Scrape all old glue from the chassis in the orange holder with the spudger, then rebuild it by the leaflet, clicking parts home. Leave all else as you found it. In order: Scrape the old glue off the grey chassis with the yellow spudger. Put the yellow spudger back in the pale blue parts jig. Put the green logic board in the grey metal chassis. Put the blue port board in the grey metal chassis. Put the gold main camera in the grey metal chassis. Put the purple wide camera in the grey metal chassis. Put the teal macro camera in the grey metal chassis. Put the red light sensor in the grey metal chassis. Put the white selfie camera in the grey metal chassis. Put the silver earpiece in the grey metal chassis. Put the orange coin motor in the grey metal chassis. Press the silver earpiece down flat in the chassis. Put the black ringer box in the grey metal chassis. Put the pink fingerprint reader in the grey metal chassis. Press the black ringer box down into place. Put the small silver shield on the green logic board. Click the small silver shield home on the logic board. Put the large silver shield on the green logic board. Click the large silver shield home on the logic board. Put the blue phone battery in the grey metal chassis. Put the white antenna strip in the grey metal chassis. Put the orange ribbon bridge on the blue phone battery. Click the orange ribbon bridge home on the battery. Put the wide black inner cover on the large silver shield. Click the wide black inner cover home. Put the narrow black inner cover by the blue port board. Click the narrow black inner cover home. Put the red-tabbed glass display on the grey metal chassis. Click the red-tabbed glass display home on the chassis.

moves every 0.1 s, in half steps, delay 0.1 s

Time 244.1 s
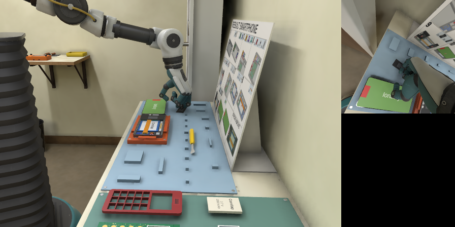C520 R496572477453588512585548479018t516524606i517569607m506543574r490540566l479539560e421493469

R494480500
R494474498i500500501
R496470500i500498499
R496480500
R496490500
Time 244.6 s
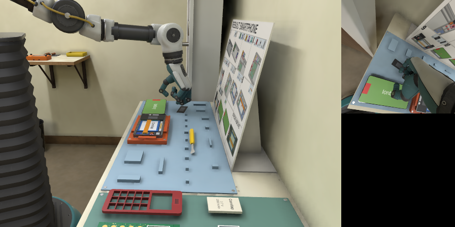C520 R496567477453587512585549479019t517523606i517571608m506543574r490540566l479539560e419499468

hold
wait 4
R494494500
hold
hold
hold
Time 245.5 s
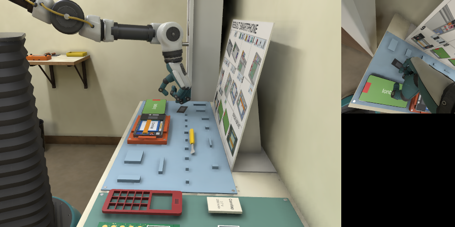C520 R496567476453587512585549479019t517523606i517570608m506543574r490540566l479539560e418500468

hold
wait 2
R498482500
R502470500498500494500
R516468497495500478500
R528476494490500463500
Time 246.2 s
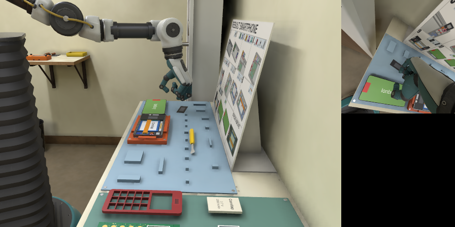C520 R498563476459591511588542478019t517523606i517570608m506543574r490540566l479539560e416504467

R536488492487500453500
R534504492487500451500
R520524497489500457500
R506536500492500464500
R498534502495500480500
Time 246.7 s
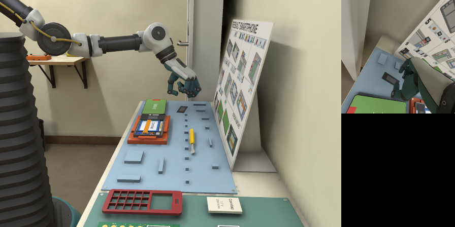C520 R507567474497600501597503475019t517523606i517570608m506543574r490540566l479539560e405517466

R496522502
R498510500
R498502500
hold
hold
hold
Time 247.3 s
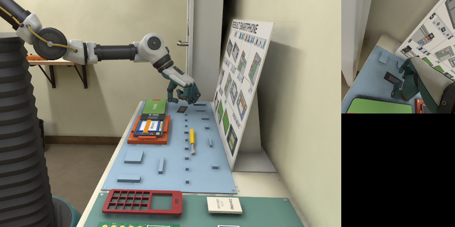C520 R507571474500600500597500475019t517523606i517570608m506543574r490540566l479539560e404518466

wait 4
R498496502
hold
hold
R498496500
hold
R498498500
R496506500
R496514500
R496520500
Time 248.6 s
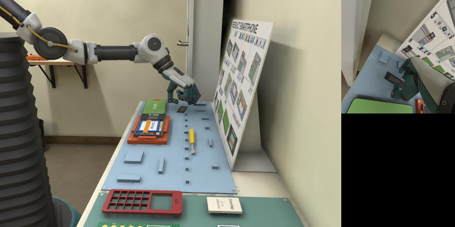C520 R507573474499600500597500475019t517523606i517570608m506543574r490540566l479539560e404518466

R498518500
R498514500
R498508502
hold
R496502502t501504500i501495500
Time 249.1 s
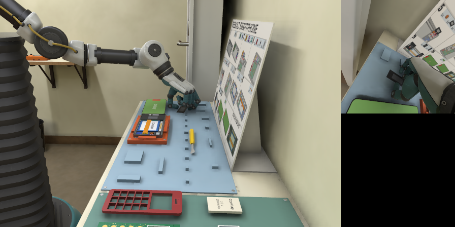C520 R507576474500600500597500475018t517523606i517570607m506543574r490540566l479539560e404518466

hold
Rt501504500
Ri500496501
Rt500502500i500496501
Rt500498500i499500500
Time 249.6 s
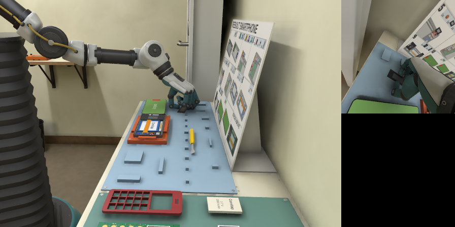C520 R507576474500600500597500475012t517527607i518564608m506543574r490540566l479539560e405517466

Rt500501499i500498499m500500498r500500498l500500498
Rt500502499m500500497r500500497l501500497
Rt500504499i500496499m500500497r500500497
Rm500500497r500500497l501501497
Rm500500497r500500497
Rm500500497r500500497l500500498
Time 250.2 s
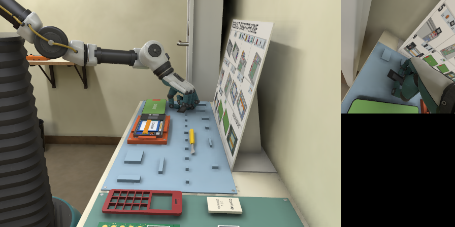C520 R507576474500600500597500475011t517528606i518564607m506543570r490540562l479540556e405517466

Rm500500497r500501497l500500498
R496498498500502500500
R496482498500504500500i501496499m500501498l500501499
R494462494500508500500
R484448471500524500500r499501499l500501499
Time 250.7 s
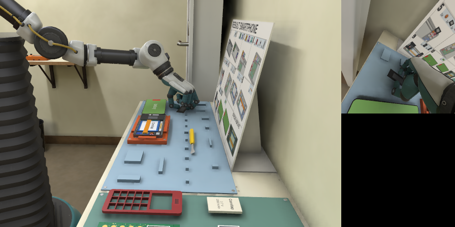C520 R507574474500600500596500473011t518529606i518564608m506544566r490541559l479540554e404518466

R472448440500544500500
R462466412500560500500
R458486400498566500500
R456496399498568500500
R458496400500570500500
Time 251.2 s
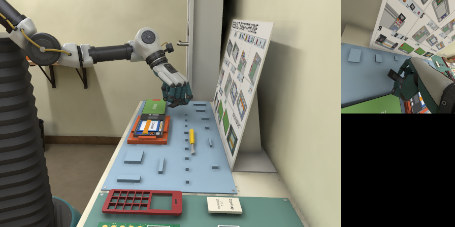C520 R499567454500600500574500433011t518529606i518564608m506545566r490542558l478541553e400523458

R458496402500572500500
R456496399498572502500
R455498397498568502500
R455498395500566502500
R458498404500556500500
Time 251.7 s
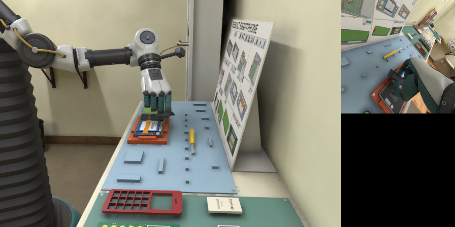C520 R489567430500600500525500403011t518529606i518564608m506545566r490542558l478541553e401522449

R465500420498540500500
R475508449498522502500
R486514473500510502500
R494512492
hold
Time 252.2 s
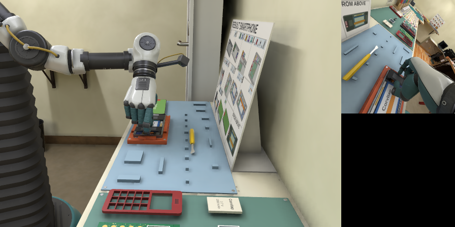C520 R482569412500600500493500400011t518529606i518564608m506545566r490542558l478541553e402521439

hold
hold
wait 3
R498496504496496500500
R498498506494492502500
R496500504494492502500
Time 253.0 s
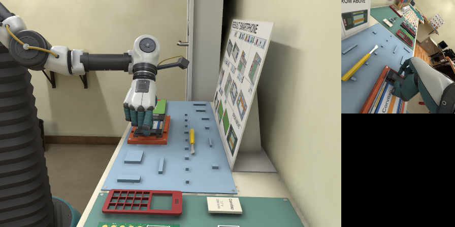C520 R482570412499600498495498400011t518529606i518564608m506545566r490542558l478541553e402521440

R498500504496494502500
R498498502498496502500
hold
R496496500
hold
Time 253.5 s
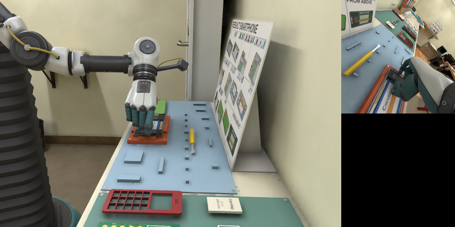C520 R481571412497600496499496400011t518529606i518564608m506545566r490542558l478541553e402521441

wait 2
Rt500501500i500497499
Rt500501500i500499500
Rt500498500i500502500
Rt500496501i500504500
hold
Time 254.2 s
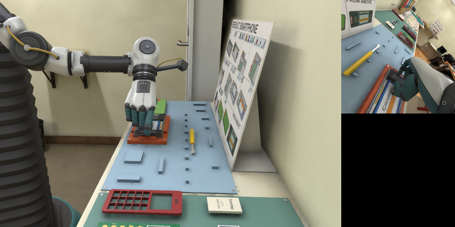C520 R481571412497600496499496400012t518528607i518565608m506545566r490542558l478541553e401521441

Rt500498500
hold
Rt499499499
Rt499499499
hold
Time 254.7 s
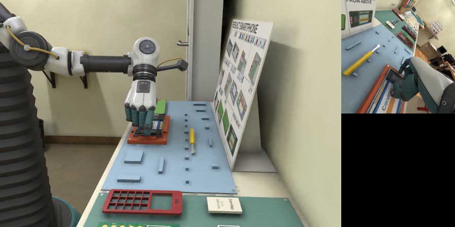C520 R481571412497600496499496400017t517524607i518568608m506545566r490542558l478541553e401521441

Rt500500499
hold
hold
Rt500501500
R498494500
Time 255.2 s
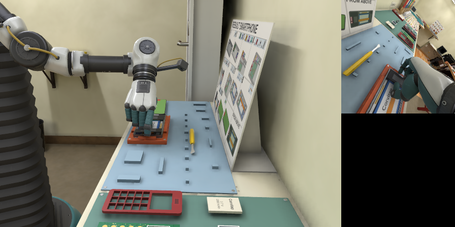C520 R481571412497600496499496400017t517524606i518568608m506545566r490542558l478541553e401521441

R498492500
Rt500500501
hold
hold
hold
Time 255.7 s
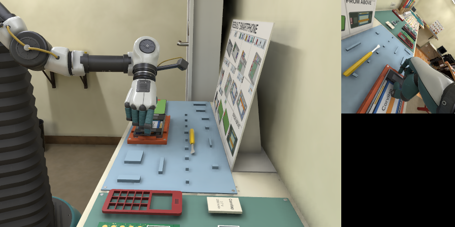C520 R482570412497600496499496400017t517525606i518568608m506545566r490542558l478541553e402521441

hold
Rt501500500
hold
hold
hold
R498494500503500490500
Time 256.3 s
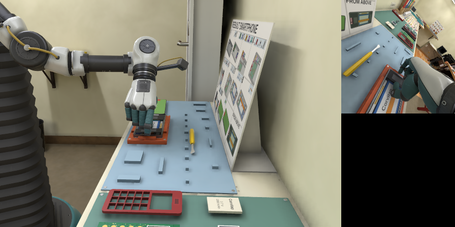C520 R482570412497600496499496400017t518525607i518568608m506545566r490542558l478541553e402521441

R498494498505502484500
R496496496503502488500
R498498498
Rt499500500
hold
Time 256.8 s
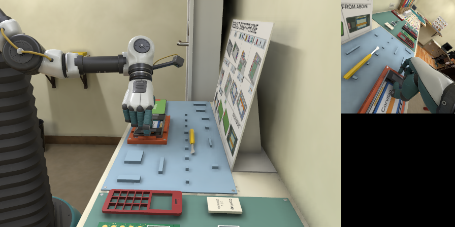C520 R482570412505600498498499400017t518525607i518568608m506545566r490542558l478541553e398523438

R496496502
R494496502
R492498501
R492496501t500500499
hold
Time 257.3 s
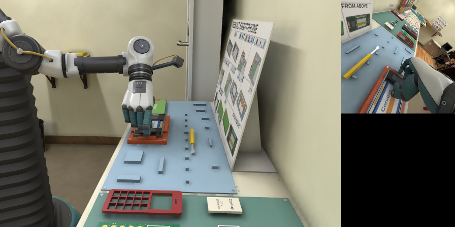C520 R481571412505600498498498400017t517525607i518568608m506545566r490542558l478541553e397524437

hold
R502494502
R504490502
R504492502
Rt500499501
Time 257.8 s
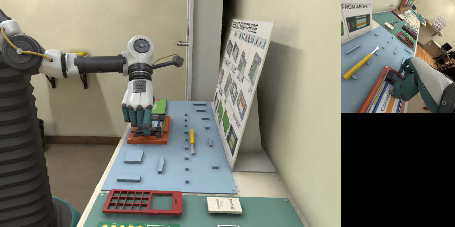C520 R482570412505600498498499400017t517525606i518568608m506545566r490542558l478541553e398523438

R498496500
hold
hold
hold
hold
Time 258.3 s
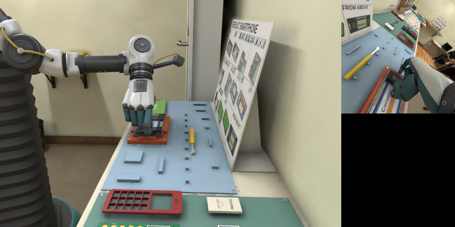C520 R482570412505600498498498400017t517524607i518568608m506545566r490542558l478541553e398523438

Rt501501500
hold
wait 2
R496496500502500500500
R496498500506500500500
R496500500508502501500
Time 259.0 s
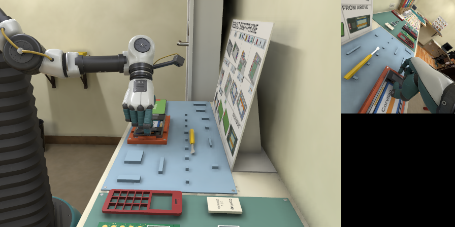C520 R482570412505600500498500400017t518525607i518568608m506545566r490542558l478541553e398523437

R496500500506502502500t499500500
R498500500
hold
hold
R494496502
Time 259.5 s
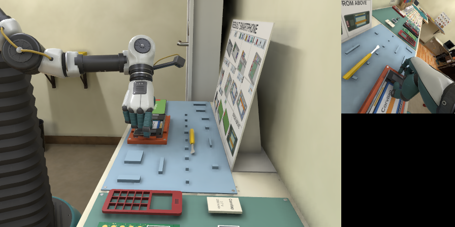C520 R482571412504600503497503400017t517525607i518568608m506545566r490542558l478541553e399523436

hold
R492496501
R490496501m500499503r500500502l500500502
Rm500499505l500500503
Rm500500506l501498505
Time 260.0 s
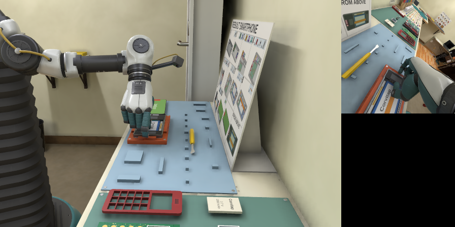C520 R481571412504600503497503400016t517525607i518568608m506544567r490541559l478541553e398524436

R504492502i499500500m500500505r500500502l501498503
R508490501l501499503
Rr500500502l500500502
Rm500500501r500500502
Rr500500502
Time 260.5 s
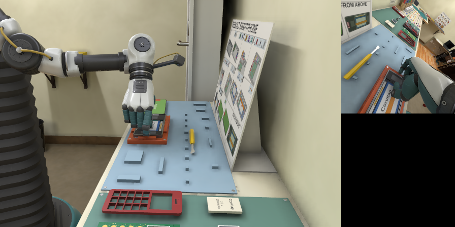C520 R482570412504600503497503400016t517525607i517568608m506543573r490541562l479539558e399523436

Rr500500502
hold
hold
Rr500499501
hold
Rr500499501
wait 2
R501492510502514500500
R503490518502530502500
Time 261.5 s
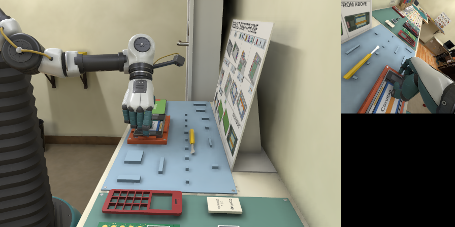C520 R482570412504600504493504400016t517525607i517568608m506544574r490540566l478539559e400522437

R508490524504550502500
R510494525504562504500
R508498524504556504500
R501500516504540502500
R497500508502520500500
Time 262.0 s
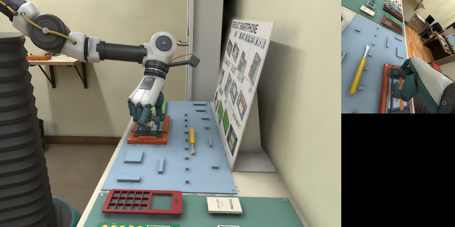C520 R484570418504600505450507414016t517525607i517568608m506544574r490540566l478539559e415508448

R496500502
R496506500500500500500
R496512502
R496516502
R496520504i500501501
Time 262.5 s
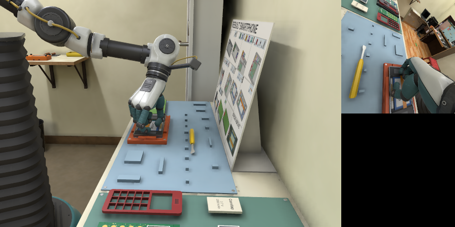C520 R484571418504600505448506415016t517525607i517567606m506544574r490540566l478539559e417506449

R498522504
R498522504i499502503
hold
Ri499503505
Ri499503506
